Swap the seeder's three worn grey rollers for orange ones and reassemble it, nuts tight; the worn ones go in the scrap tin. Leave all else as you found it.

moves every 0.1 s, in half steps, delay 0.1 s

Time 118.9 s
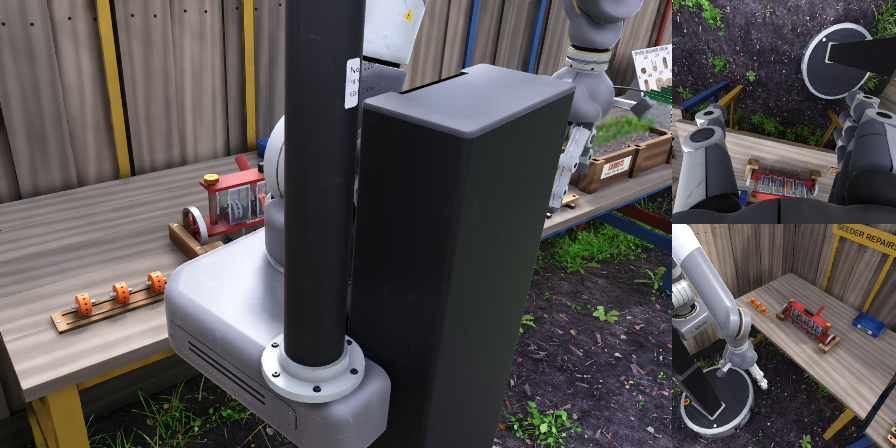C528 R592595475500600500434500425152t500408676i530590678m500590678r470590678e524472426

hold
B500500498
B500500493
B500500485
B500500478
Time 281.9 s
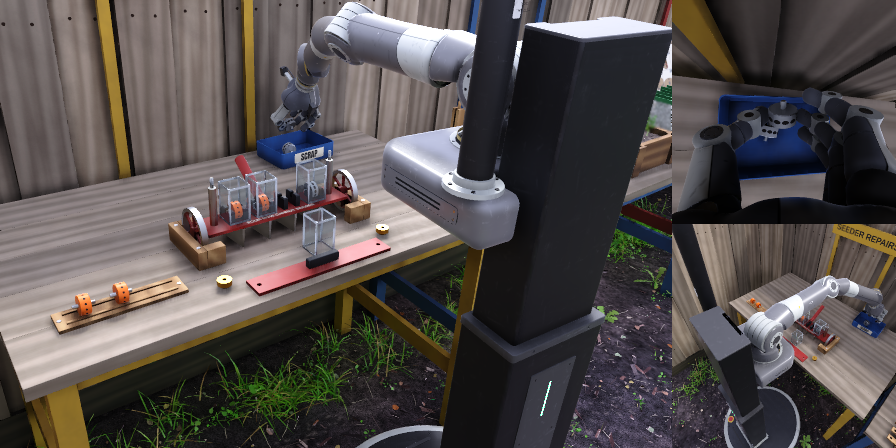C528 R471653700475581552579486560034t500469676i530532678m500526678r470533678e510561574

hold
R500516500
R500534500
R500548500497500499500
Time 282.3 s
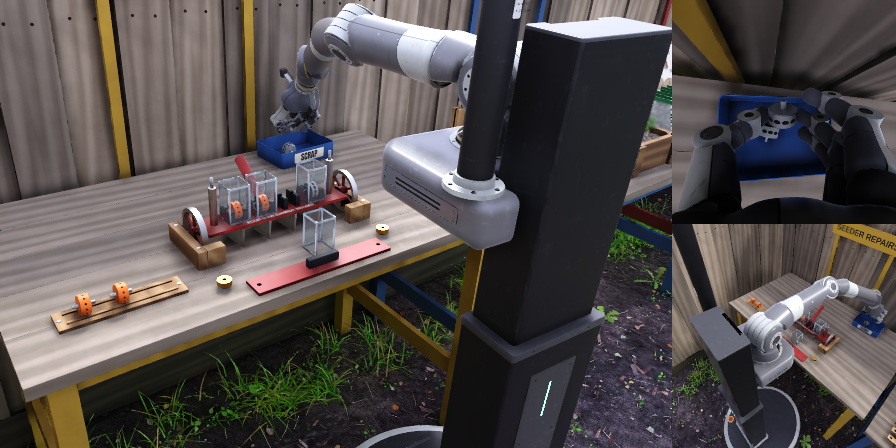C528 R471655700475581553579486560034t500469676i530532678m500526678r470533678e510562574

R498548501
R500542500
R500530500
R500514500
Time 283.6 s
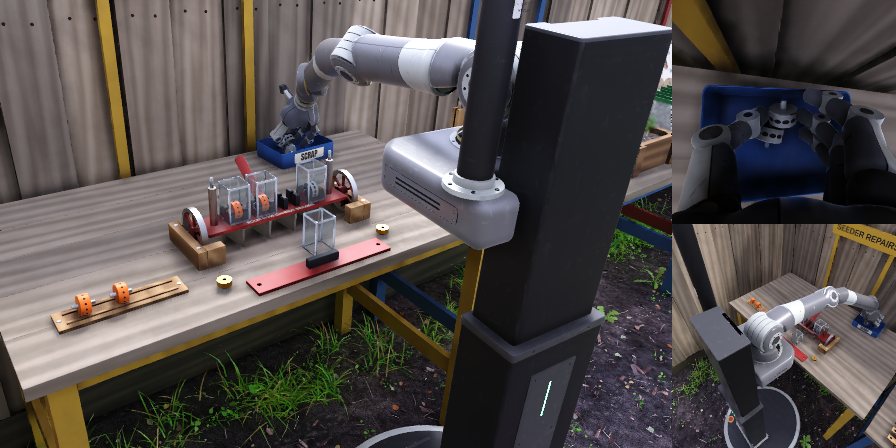C528 R471666700475582552579486560038t500467676i530534678m500528679r470535678e514573576

Ri500499500m500506499r500498500
Ri500499500m500506499r500498500
Rt500499500i500499500
Rm500502500
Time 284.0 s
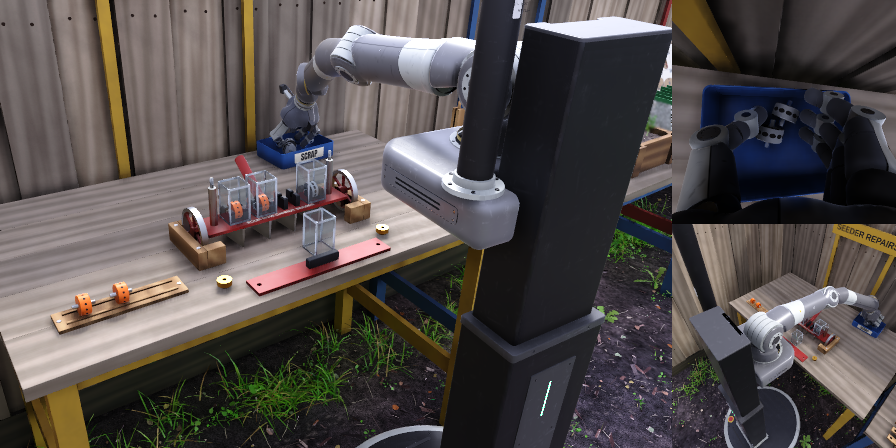C528 R471666700475582552579486560046t500465676i530535678m500533678r470534678e514573576

R500494500
R500476500
R500452500
R499430494499498498500
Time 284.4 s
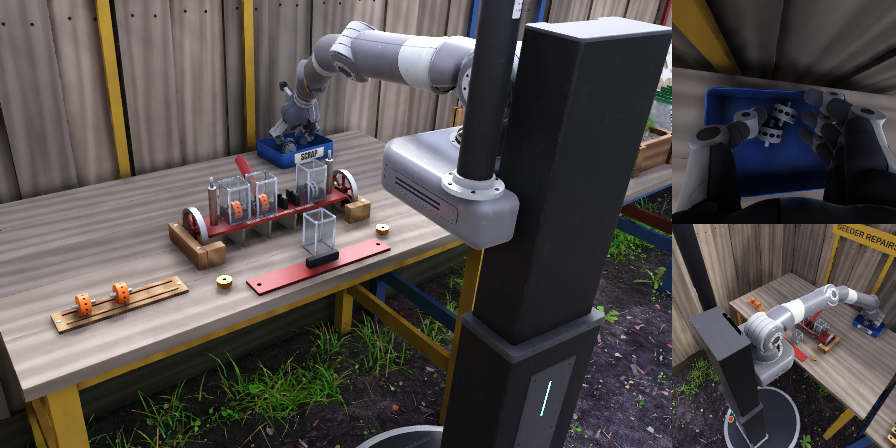C528 R471663700475582552579486560047t500464676i530534678m500534678r470534678e513571576

R497418486499494498500e473428481
R489424469496488498500e474424478
R485436449493484495500
R477452426490476494500
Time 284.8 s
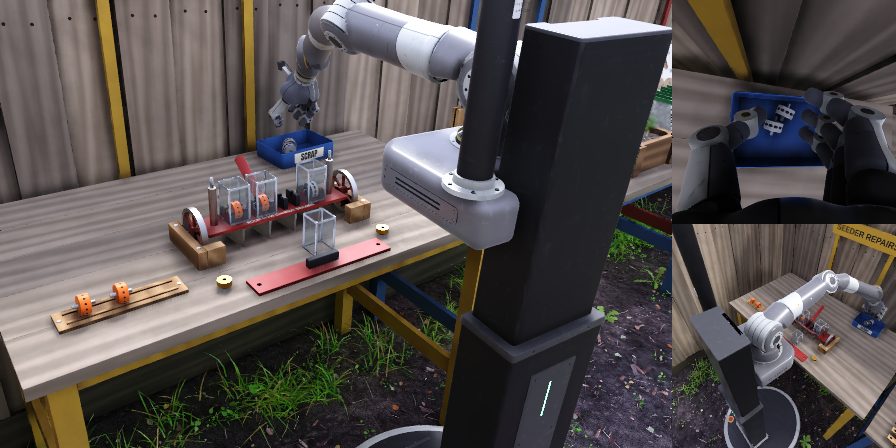C528 R469647695473583549575486565047t500464676i530534678m500534678r470534678e508555572

R469466409489470493500
R467472401488466491500
R466474400487464489500
R465474398487464489500
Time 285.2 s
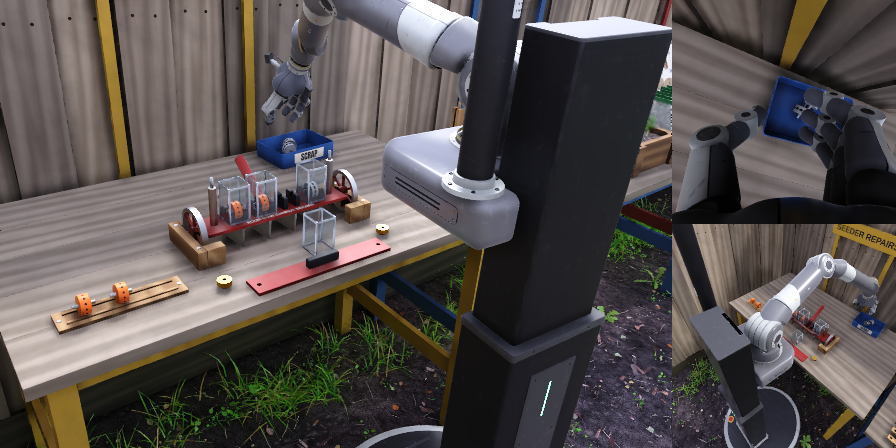C528 R462639675468587536557488581047t500464676i530534678m500534678r470534678e504537564

R465474398489464488500
R465474398489464488500
R466474400489464485500e481464454
R466474400489466485500
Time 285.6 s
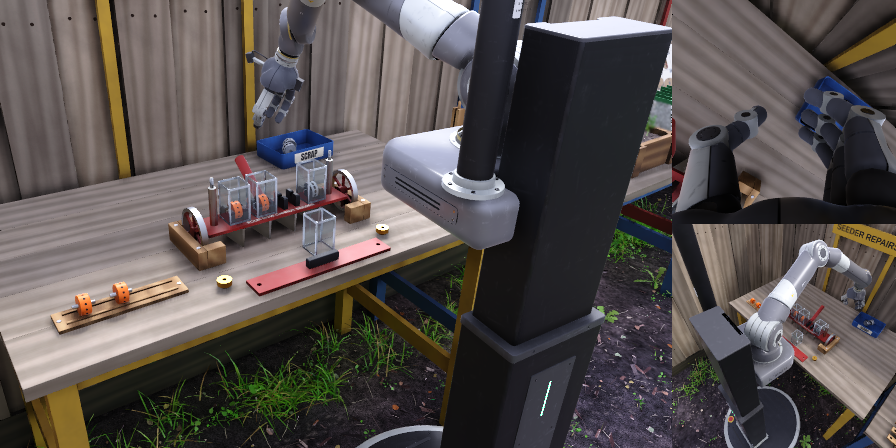C528 R455633653468592521533490594047t500464676i530534678m500534678r470534678e502524555

R464474399492466486500
R465476398492466486500
R465478398494466485500
R463482397495468487500
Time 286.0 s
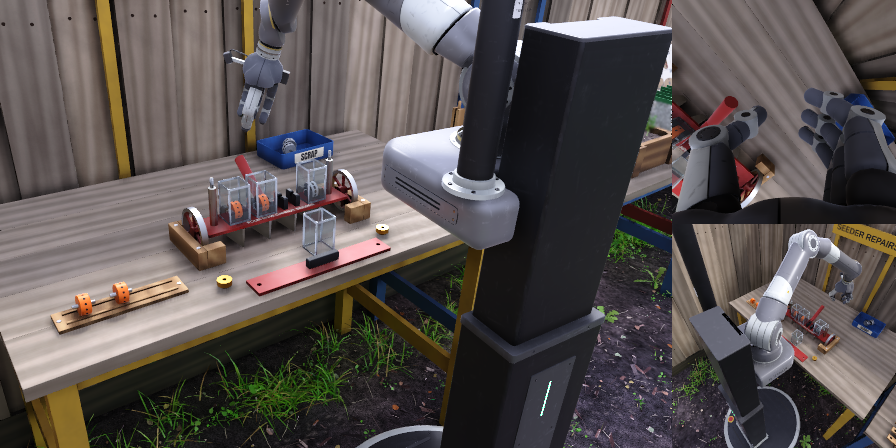C528 R447628631473596509507493599047t500464676i530534678m500534678r470534678e498516544

R462486395495470487500
R464488396498472488500
R464490396499474489500e482482436
R463494394499476489500
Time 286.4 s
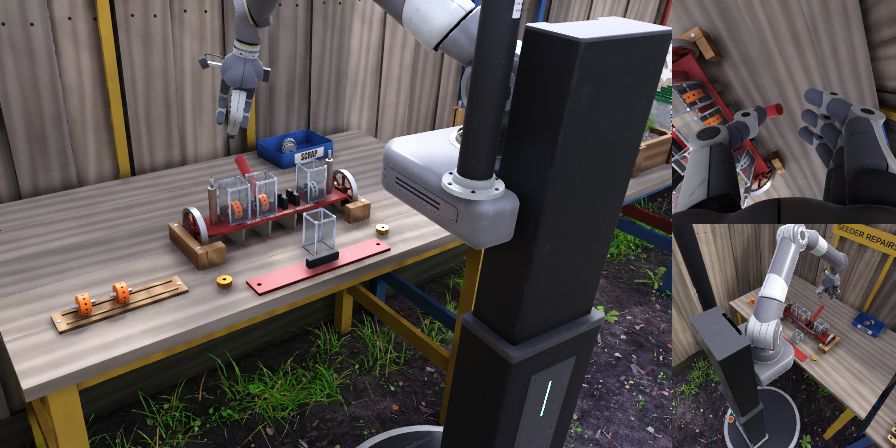C528 R439624608480598502484495599047t500464676i530534678m500534678r470534678e496510532

R463498394499476489500
R464500396499478489500
R464500396500480488500
R463500394501480490500
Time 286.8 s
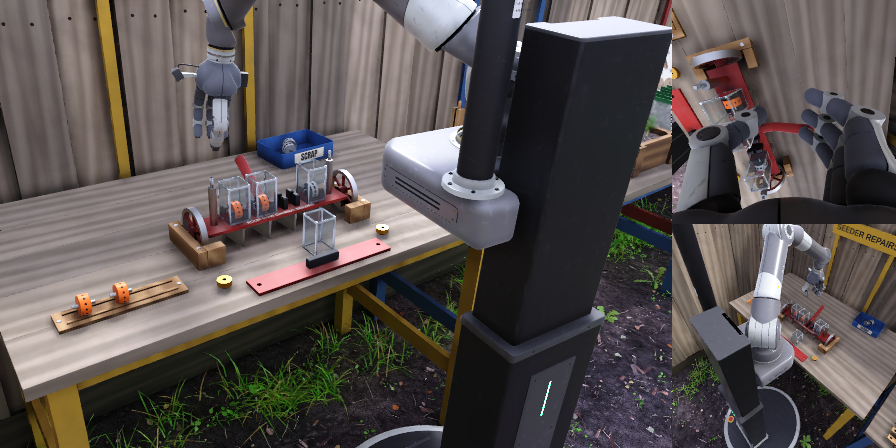C528 R432624585488599499467497594047t500464676i530534678m500534678r470534678e493506519

R463500394500478491500
R464502396501478493500
R464506396502480492500
R464514396502484492500e486514439
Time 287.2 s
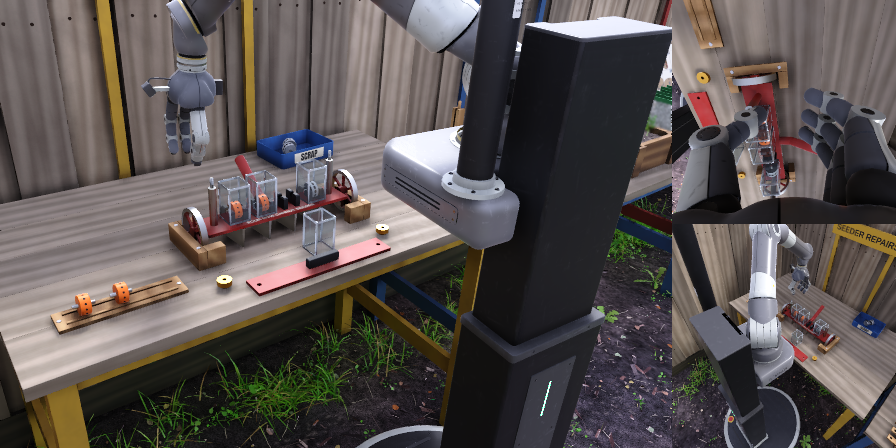C528 R424624562494600499452498588047t500464676i530534678m500534678r470534678e491505506

R464522396502486495500e485518442
R466530400500488496500e487522448
R468536403500490496500
R469546405501494497500
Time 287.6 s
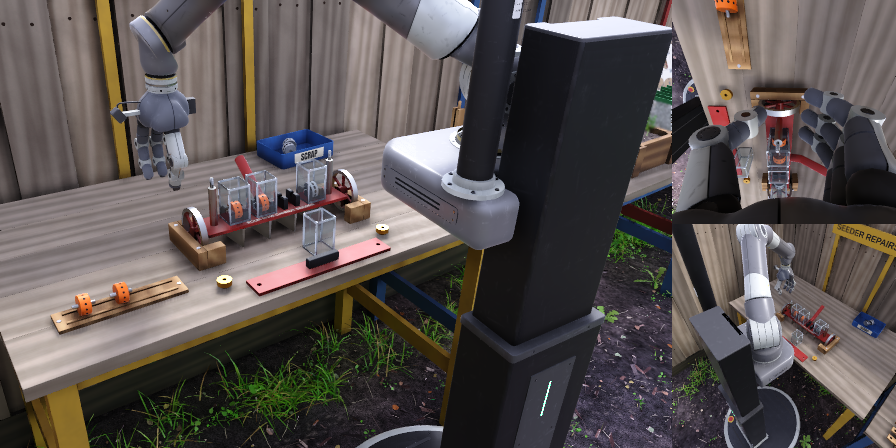C528 R416630539499600500444500583047t500464676i530534678m500534678r470534678e488509494

R468550408
R470556411
R471560413
R472562415
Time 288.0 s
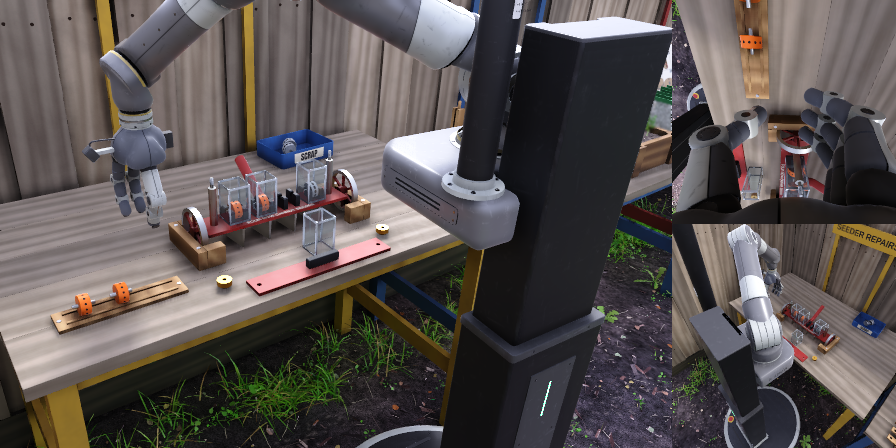C528 R409641519500600500442500582047t500464676i530534678m500534678r470534678e484517484

R471560416
R474554421
R477548430
R482536448
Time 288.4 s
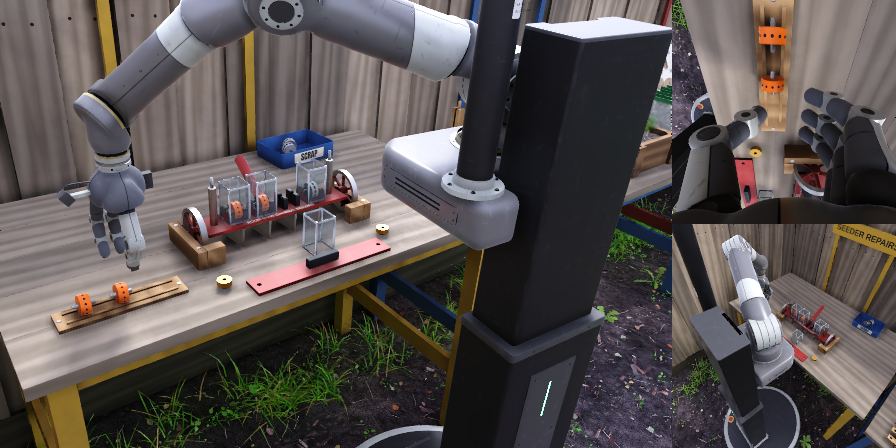C528 R403654501500600500442500582047t500464676i530534678m500534678r470534678e480528476

R489526465
R495512482
R499502494e500506491
hold
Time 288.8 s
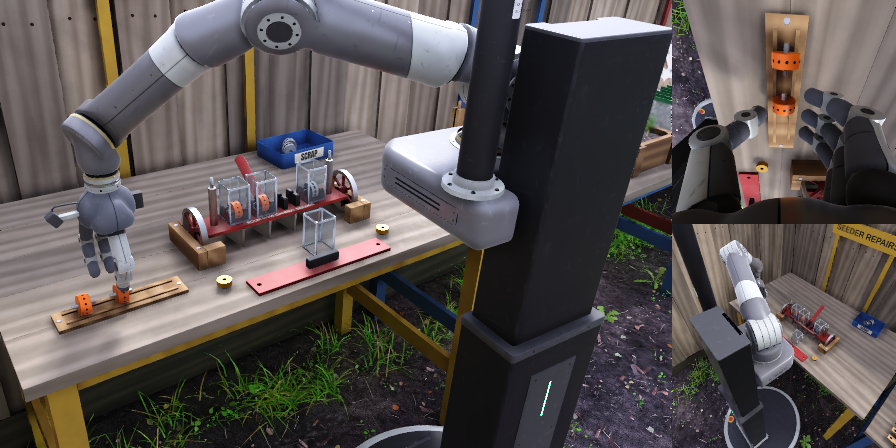C528 R400659494500600500442500582047t500464676i530534678m500534678r470534678e479534472

hold
hold
hold
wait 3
R503522505t500495500i500505500m500505500r500505500
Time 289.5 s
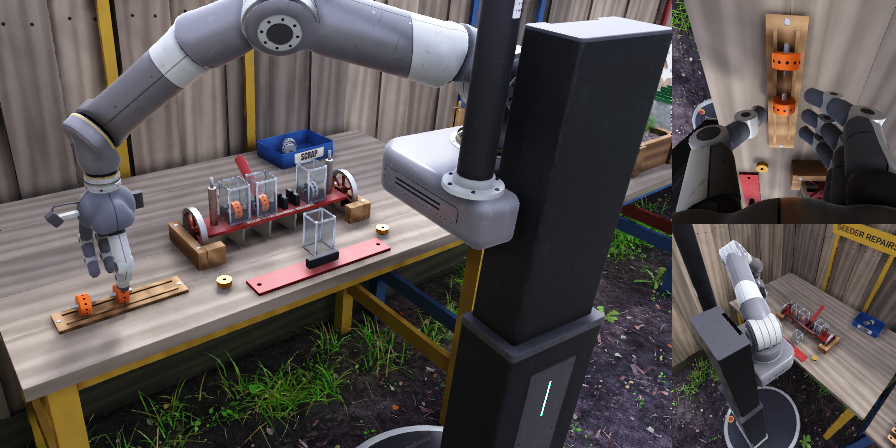C528 R400659494500600500442500582047t500464676i530534678m500534678r470534678e479534471

R504542507
R503548505
R501538502
R502522499
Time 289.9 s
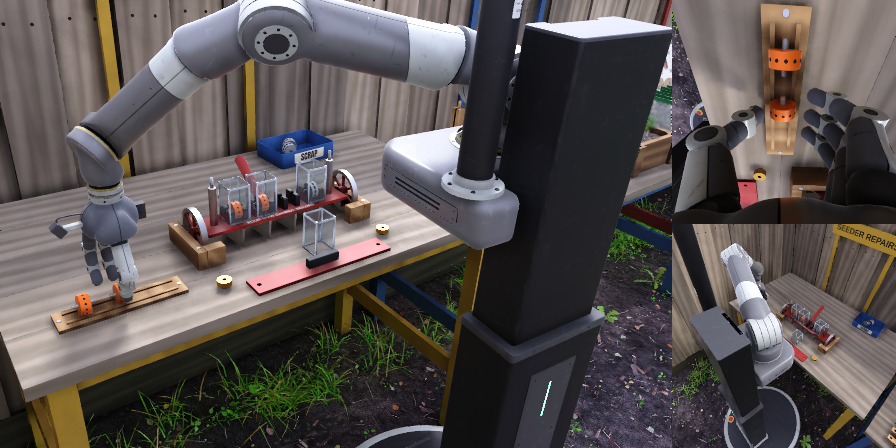C528 R401666495500600500442500582055t500460676i530539678m500539678r470538678e478538472

Rt500499500
hold
hold
Rt500510500m500491500
hold
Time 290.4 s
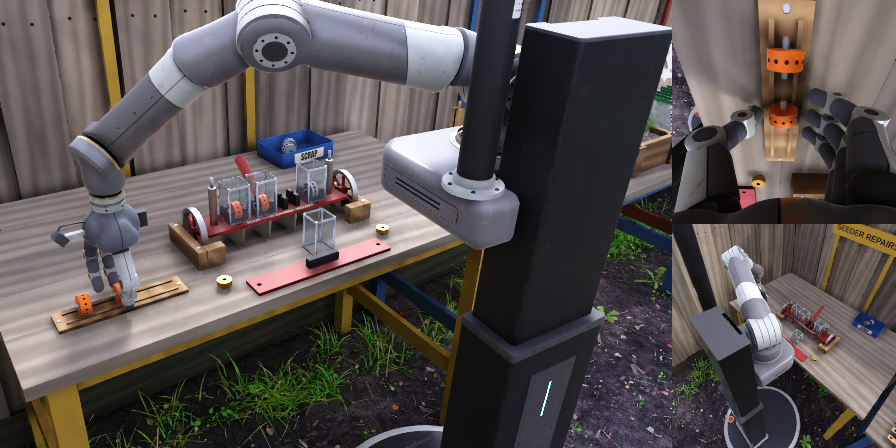C528 R401669495500600500442500582057t500459676i530539678m500539678r470539678e477540473

Rm500491500
Rm500492500
Rt500503500m500494500
Rt500503500
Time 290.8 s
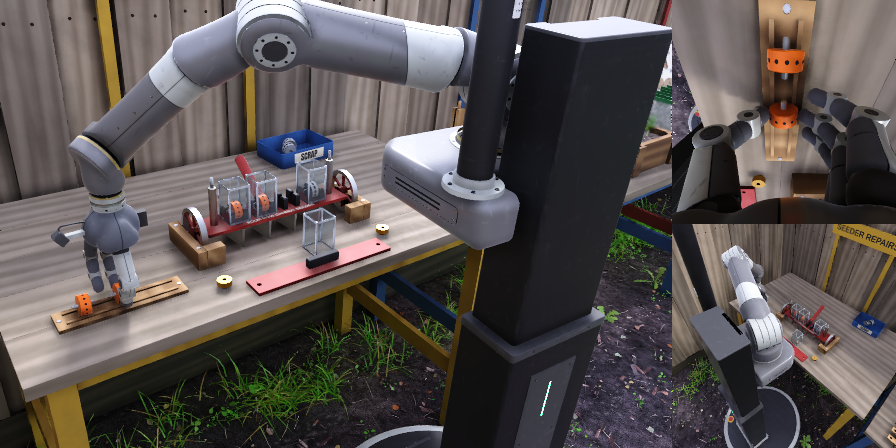C528 R401669495500600500442500582037t500468676i530539678m500529678r470539678e477540473

Rt500504499m500494499
Rt500505499m500492499
Rt500506498m500489498
Rm500488497
Rt500507498m500488496
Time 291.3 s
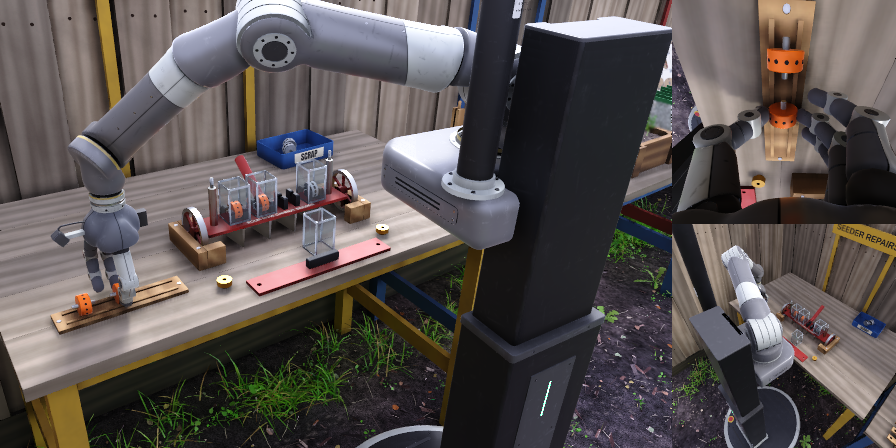C528 R401669495500600500442500582034t500469676i530539678m500526679r470539678e477540473

hold
hold
hold
R501476502
R501450502
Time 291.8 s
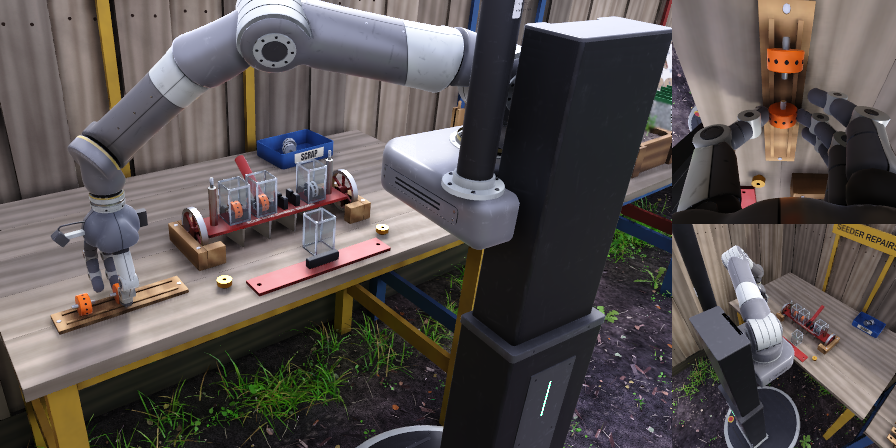C528 R401669495500600500442500582034t500469676i530539678m500526679r470539678e477540473

R500426500
R502410499
R503398501
R506394506e527440494
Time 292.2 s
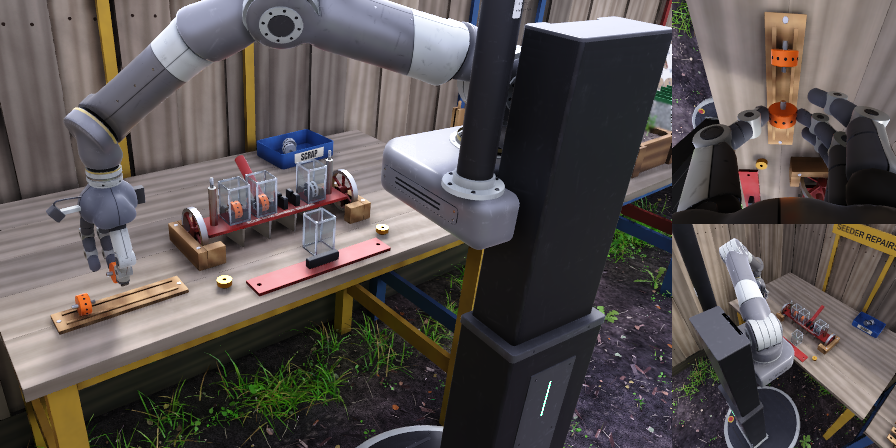C528 R401654495499600500442499581034t500469676i530539678m500526679r470539678e480530472

R514398517
R525408527
R539426545
R551444561
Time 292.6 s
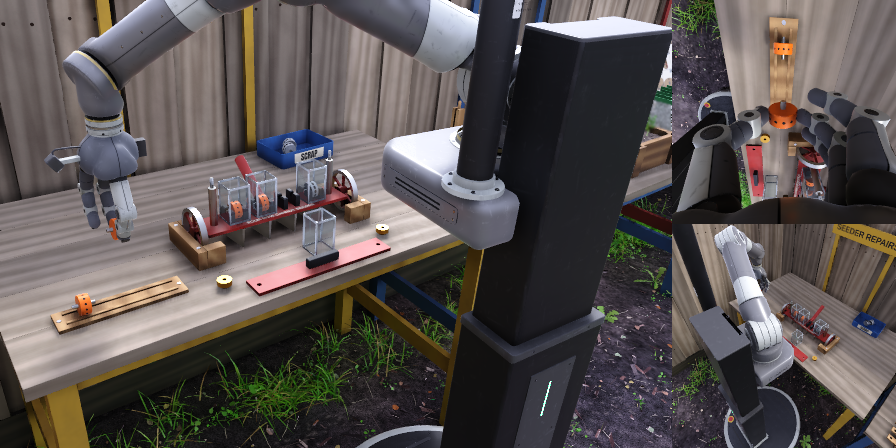C528 R404632498499600500442499582034t500469676i530539678m500526679r470539678e487515472

R561466571
R568484579
R570494582e519466530
R571498584
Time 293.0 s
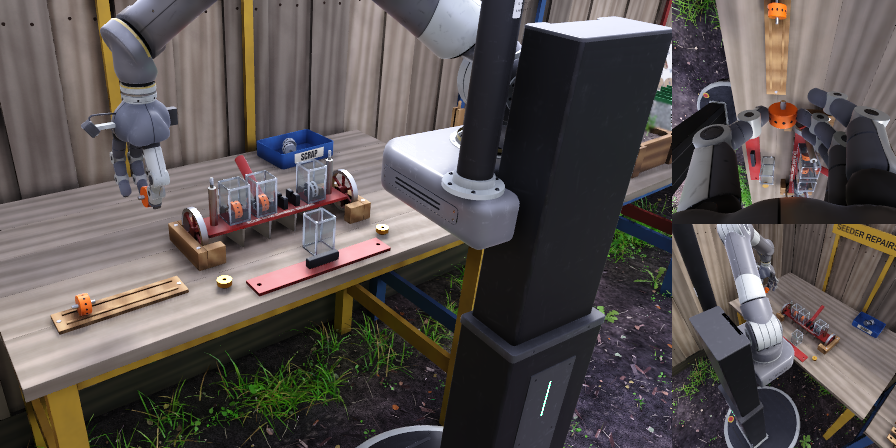C528 R417624513499600500442499582034t500469676i530539678m500526679r470539678e494503478

R572498583
R572498583
R571498584
R570498582
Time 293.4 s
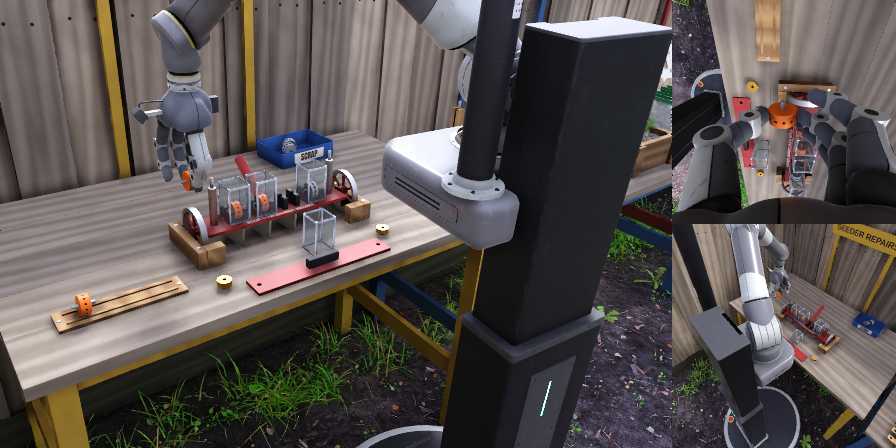C528 R433624531499600500442500581034t500469676i530539678m500526679r470539678e499496487

R570498582e514482538
R572498583e513486536
R572498583501500497500
R570498582
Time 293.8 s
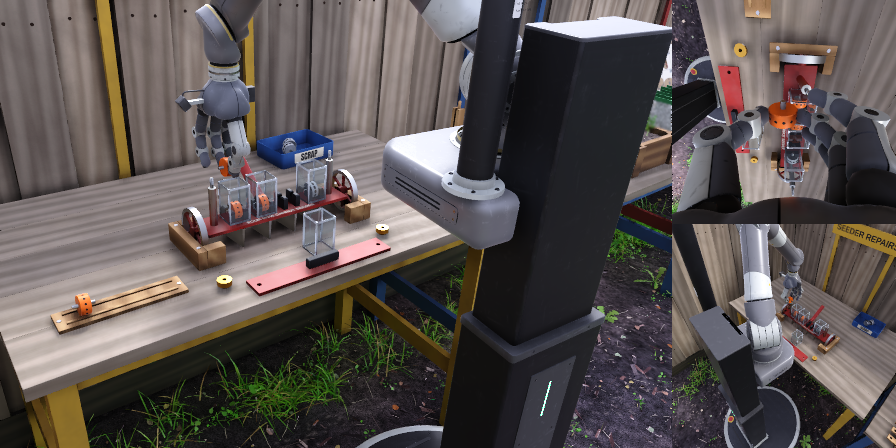C528 R448623550499600500442500582034t500469676i530539678m500526679r470539678e503491496

R570496582
R571498581
R567500577
R557502569
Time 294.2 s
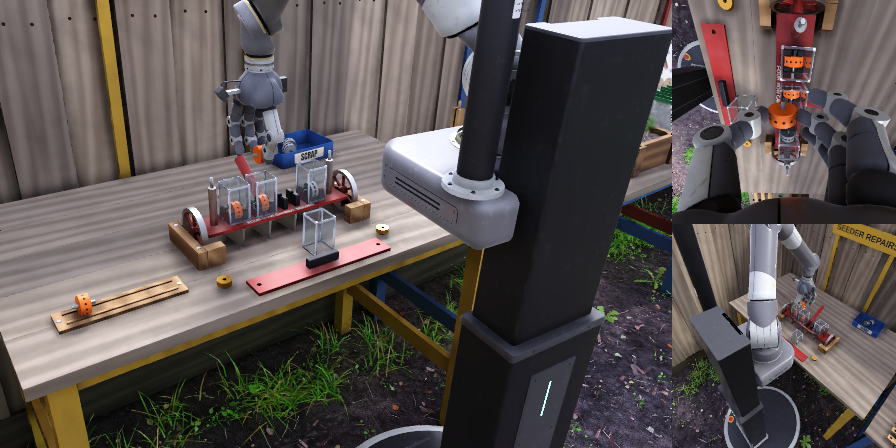C528 R464623568500600500442500581034t500469676i530539678m500526679r470539678e506489506

R544510553
R531520535e493510525
R519538521e482520522
R511554512e477528524
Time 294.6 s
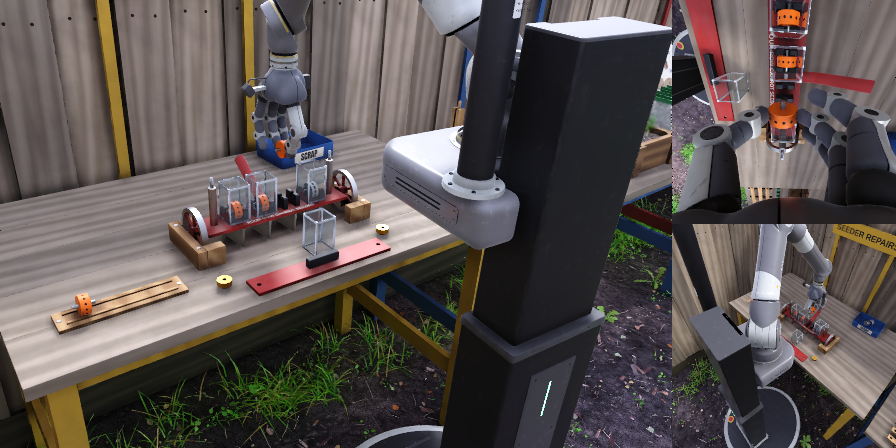C528 R474625580500600500442500581034t500469676i530539678m500526679r470539678e507489515

R507570508e472536527
R502576503e470538528
R500564500e474534524
R499546498e482524517
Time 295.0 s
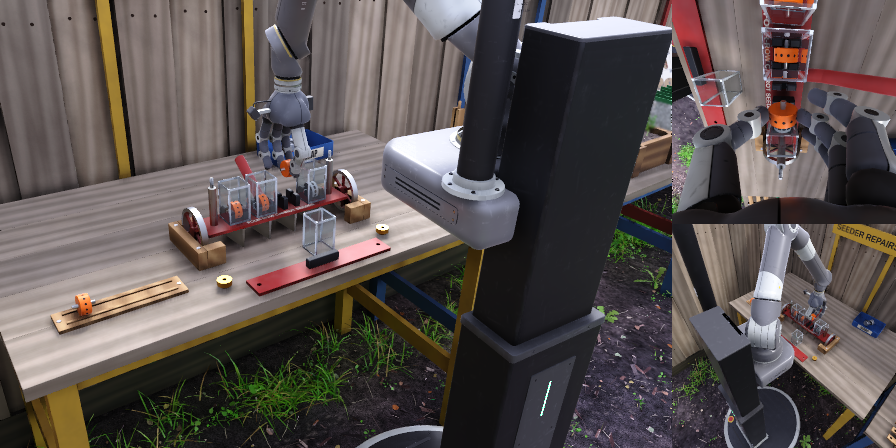C528 R476640582501600500442501581034t500469676i530539678m500526679r470539678e501497521

R499524498e492512509
Re499502503
hold
hold
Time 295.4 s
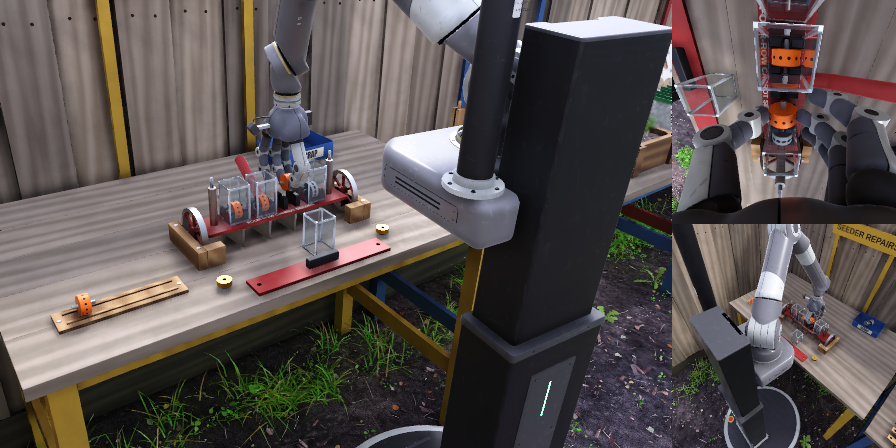C528 R476646581500600500442500581034t500469676i530539678m500526679r470539678e499501523

R497500499504498495500
R495502498509498488500
R495506498
R498514497
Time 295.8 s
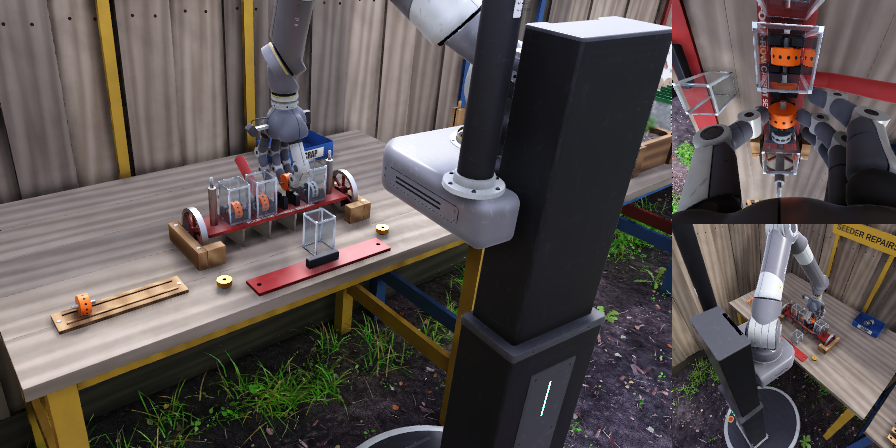C528 R475646582504600503441500581034t500469676i530539678m500526679r470539678e496502520

R503516501
R503518501
R500522500
R500526500
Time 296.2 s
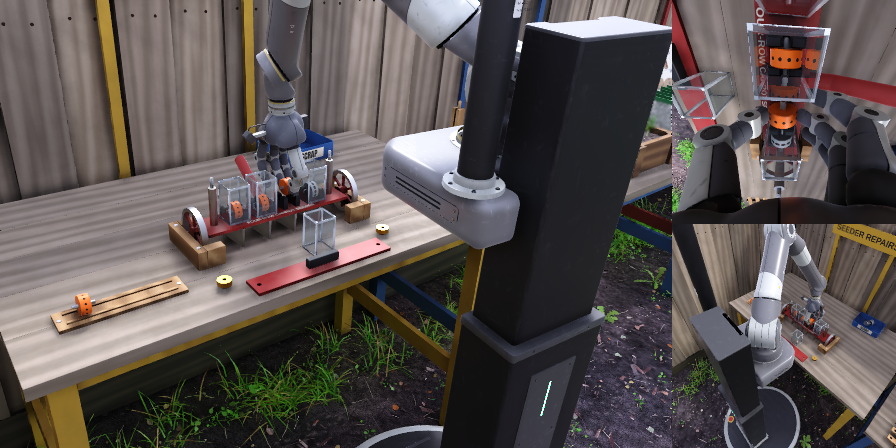C528 R475650581506600504441500581034t500469676i530539678m500526679r470539678e494504520

R500526500
R500522500
R500512500
R500504500
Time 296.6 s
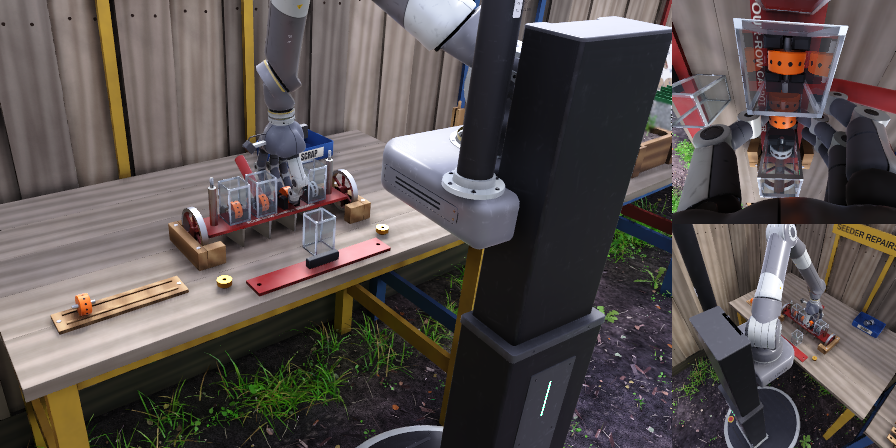C528 R475655581506600504441500581034t500469676i530539678m500526679r470539678e492508522

Rt500501500m500498499
Rm500497498
Rm500497498
Rm500498500
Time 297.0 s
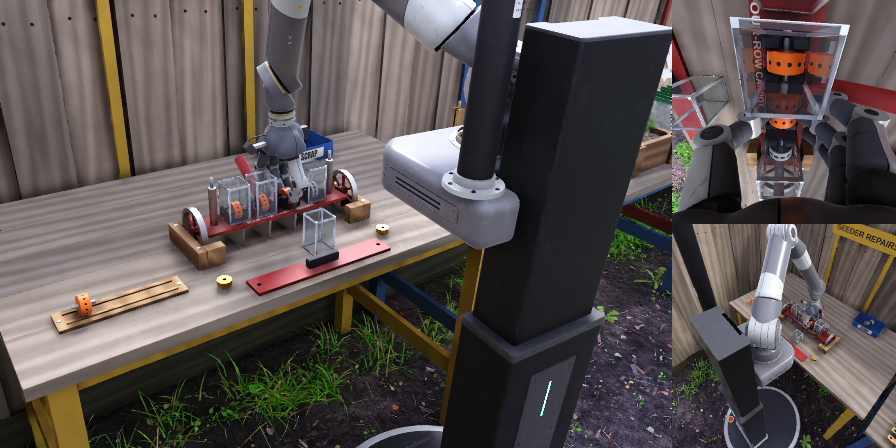C528 R475656581505600504441500581035t500468676i530539678m500526678r470539678e493508523

Rt500500499i500501500m500500501r500501500
Rt500498500i500503500m500502501r500503500
Rt500497500i500504500m500503500r500504500
Rt500496500i500506500m500504500r500505500
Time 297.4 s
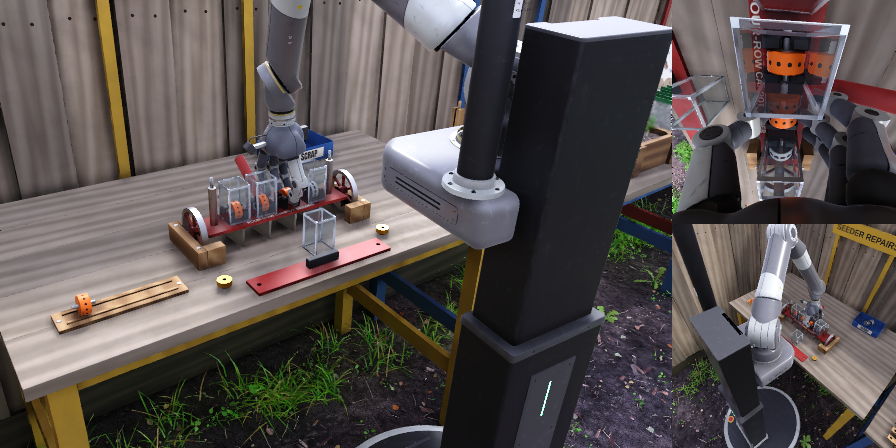C528 R475656581505600504441500581037t500467676i530539678m500528679r470540678e493508523

Rt500492500i500509501m500512499r500505500
Ri500510501m500510499r500501500
Ri500511501r500498500
Ri500511501r500495500
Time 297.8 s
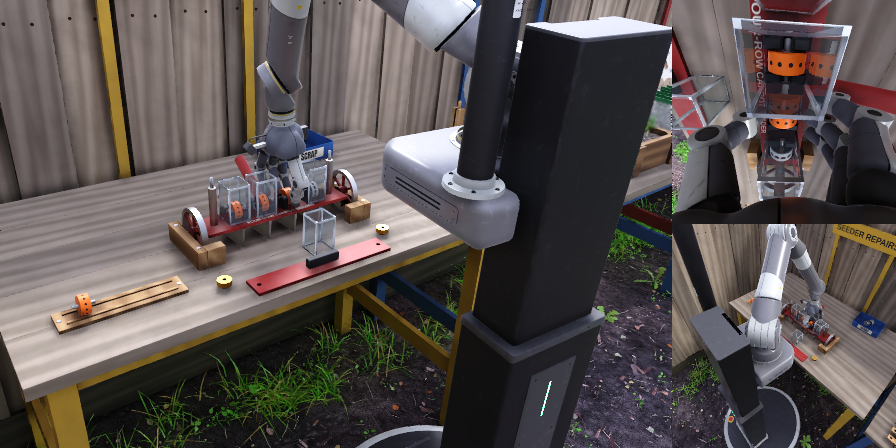C528 R475656581505600504441500581053t500461676i530542677m500537678r470545678e493508522

Ri500510501
Ri500510501
R499498503i500510501
R499478503
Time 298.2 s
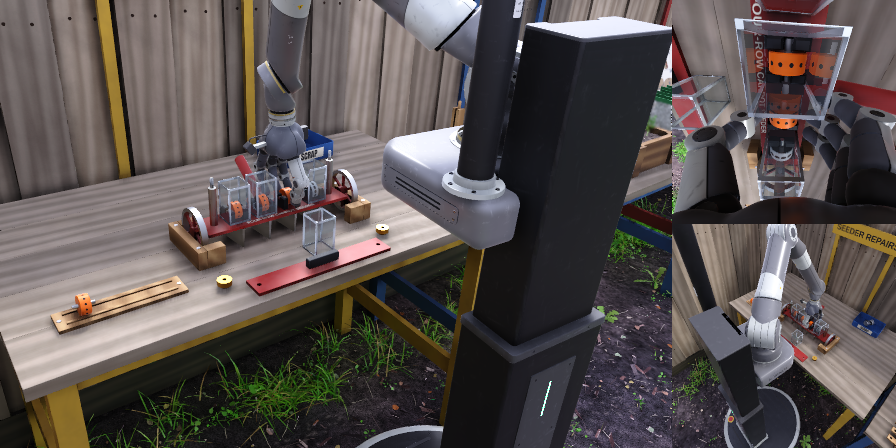C528 R475655581505600504441500581058t500459676i530545677m500540678r470540678e493508523

R500456500i500508501e508480473
R502432499i500496500e517466465
R502418496i500490500e527454466
R509426488i500488500e531454469
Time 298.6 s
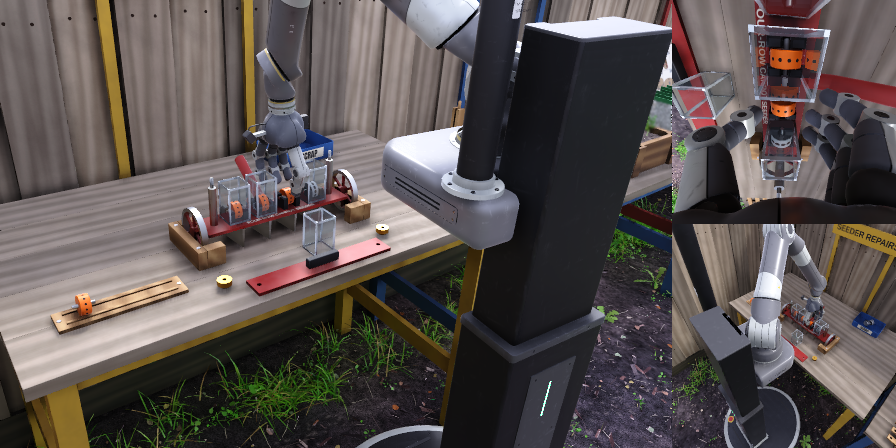C528 R475647581505600504441500581058t500459676i530553679m500540678r470540678e495503518

R519446478i500490500e531458469
R532468459e531462469
R545486442
R556500429
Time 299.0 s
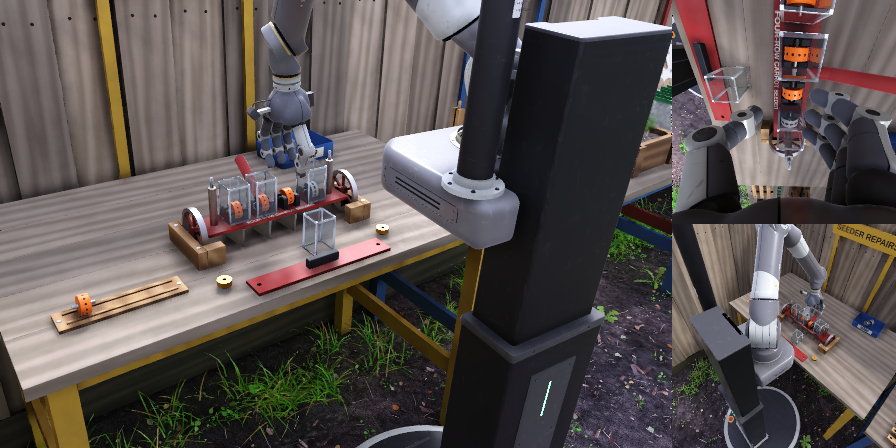C528 R479634576505600504441500581058t500459676i530541678m500540678r470540678e503493511

R561506422
R555514427
R544524440498500501500
R530538460495500503500
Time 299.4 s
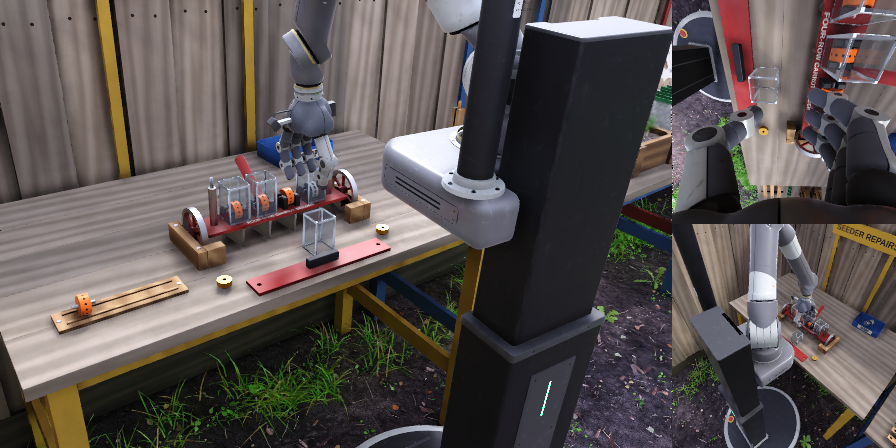C528 R491635560505600505441499581058t500459676i530540678m500540678r470540678e510485505

R519548478494500506500
R510550490494498506500
R503542498494498506500
R500524500
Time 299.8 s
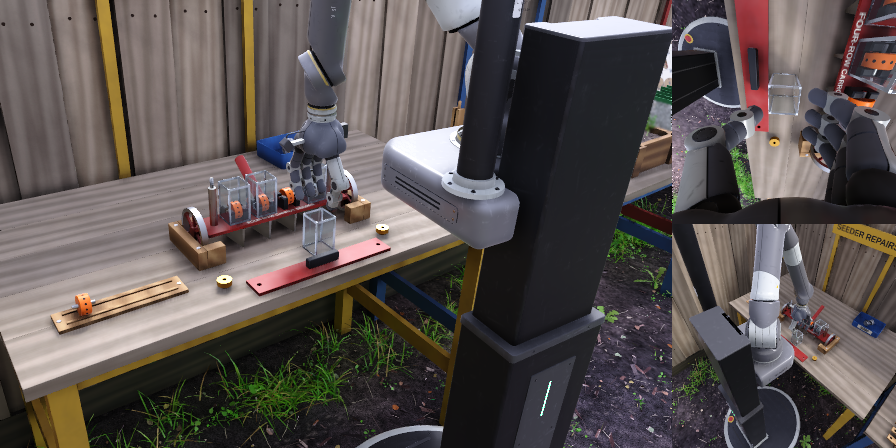C528 R496645554502600501441500580058t500459676i530540678m500540678r470540678e510487513

R500506500499500503500
hold
hold
R498514501t500496500i500504500m500504500r500503500
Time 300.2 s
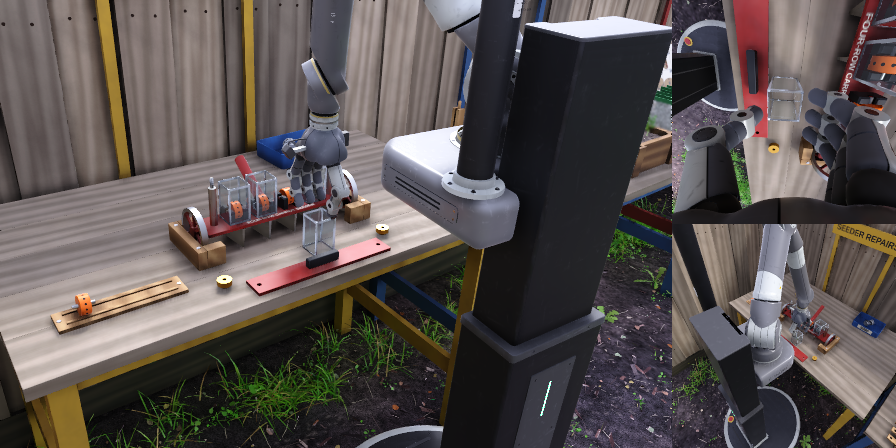C528 R496648553500600500440500580058t500459676i530540678m500540678r470540678e510488517

R497530502
R498538501t500496500r500503500e480526525
R500538500
R502532499
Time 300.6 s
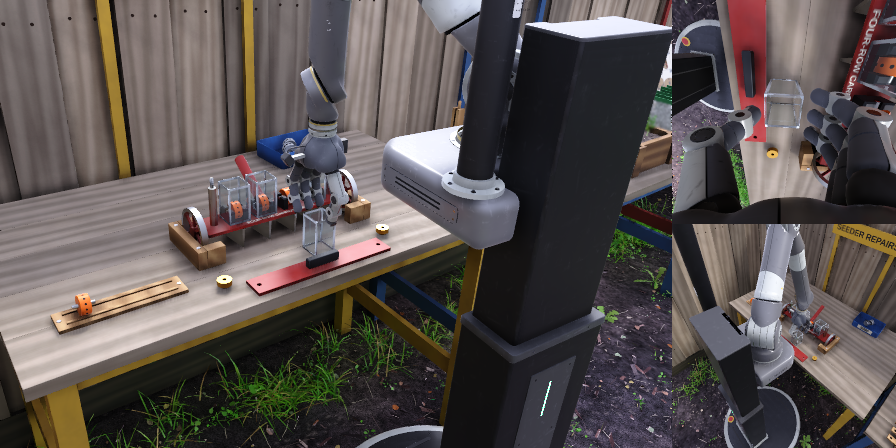C528 R496653554500600500440500580064t500456676i530543678m500543678r470542678e507491521

R500524500
hold
R500502500
R500500500
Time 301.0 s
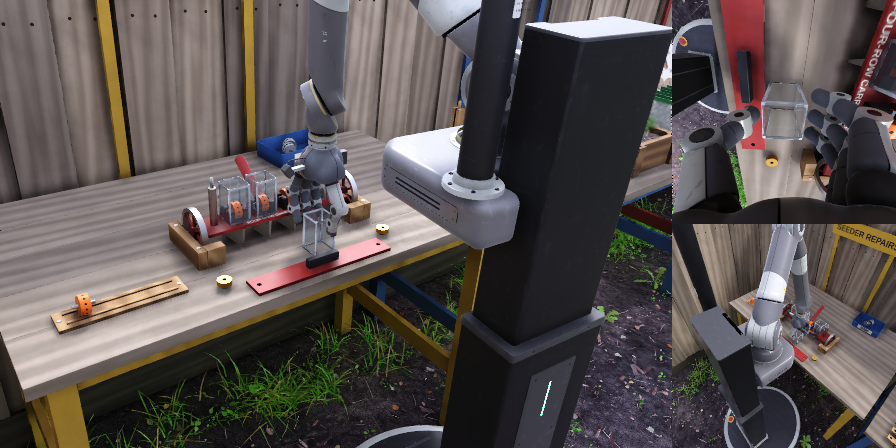C528 R496659554500600500440500580065t500455676i530543678m500543678r470543678e505495526

hold
hold
hold
Rt500509500i500491500m500492500r500492500
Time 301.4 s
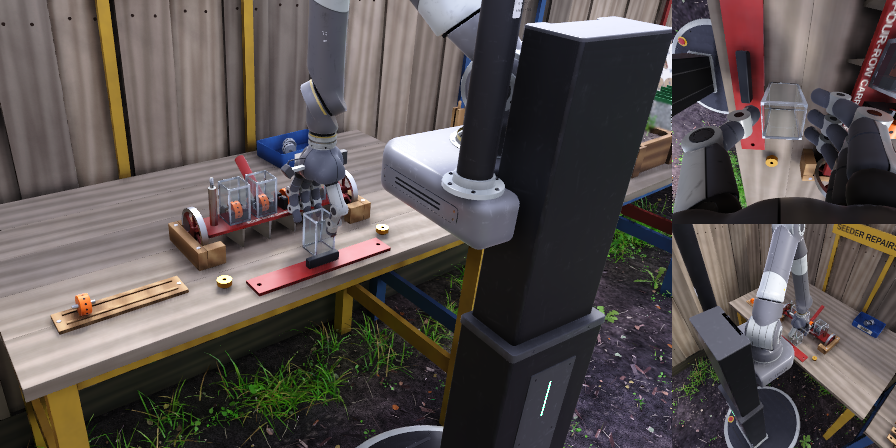C528 R496659554500600500440500580066t500455676i530543678m500543678r470543678e505495526

Rt500502500i500499500m500499500r500499500
Rt500506499i500497499m500497500r500497500
Rt500505500i500494500m500495500r500495500
Rt500505500i500495500m500495500r500495500
